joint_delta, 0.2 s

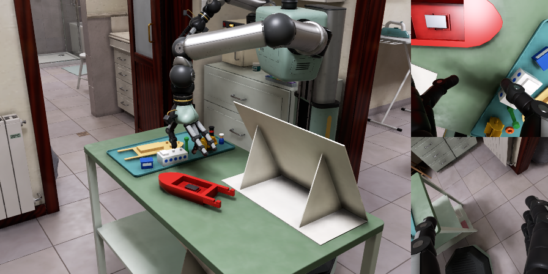R joints 84 126 -57 142 -63 11 -139, 372 -467 302, 68 4 -73, -15 -97 -20, 126, tips 0 -75 145, 23 74 147, 0 74 147, -23 74 147. L joints 109 45 -121 83 -76 14 -106, 586 359 110, 0 3 -100, 60 -80 -2, 62, tips 0 41 145, 23 -101 131, 0 -39 146, -23 -102 129. Torso joints 712. Base. Camera 900 1587 654, -28 -88 -37, -95 30 1

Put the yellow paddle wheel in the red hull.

L527477488577513512583501t500501500i500497497m500500500r500499499 B500500500
